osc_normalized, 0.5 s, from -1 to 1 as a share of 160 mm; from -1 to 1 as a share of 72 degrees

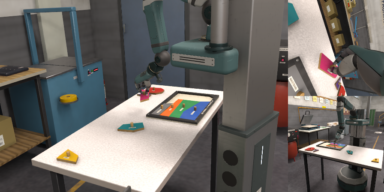R 472 20 914, 25 -36 -90, 83 56 1, 1, tips 15 36 124, 16 59 125, 7 45 63. Base. Camera -569 985 1369, 70 -64 -32, -69 -72 -5

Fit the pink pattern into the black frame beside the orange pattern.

[-0.103, -0.768, -0.027, -0.003, 0.003, -0.238, 0.99, 0.000, 0.000, 0.000, 0.000, 0.000, 0.000, 0.000, 0.000, 0.000, 0.000, 0.000, 0.000]
